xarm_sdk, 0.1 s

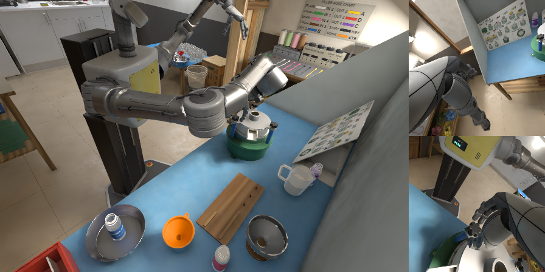R 526 50 984, 0 2 -100, -93 36 1, 41, tips 14 22 134, 25 80 136, 7 79 135, -11 43 71. L 386 556 1196, 0 0 -100, -100 0 0, 104, tips 9 10 133, 25 -112 135, 7 -113 135, -11 -113 131. Base. Camera 575 -679 1464, -19 74 -65, 95 30 7
right.set_servo_cartesian([526.5, 49.7, 984.4, 179.5, 0.9, -110.9])
right.set_gripper_position(339)
right.move_thumb(13.9, 21.9, 134.0)
right.move_index(25.5, 79.5, 135.8)
right.move_middle(6.9, 79.5, 134.9)
right.move_ring(-11.0, 43.1, 71.0)
left.set_servo_cartesian([385.8, 555.6, 1196.0, 179.9, -0.1, -90.0])
left.set_gripper_position(850)
left.move_thumb(8.8, 10.0, 133.1)
left.move_index(24.9, -112.4, 134.9)
left.move_middle(6.5, -112.6, 135.3)
left.move_ring(-11.3, -113.3, 131.3)
base.move(0.0, 0.0, 0.0)

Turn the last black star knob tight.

right.set_servo_cartesian([526.9, 49.5, 984.1, 180.2, 0.1, -98.8])
right.set_gripper_position(307)
right.move_thumb(14.4, 24.4, 134.0)
right.move_index(25.5, 75.0, 134.8)
right.move_middle(6.9, 77.0, 134.9)
right.move_ring(-11.0, 43.1, 71.1)
left.set_servo_cartesian([385.7, 555.3, 1196.1, 179.8, -0.1, -90.0])
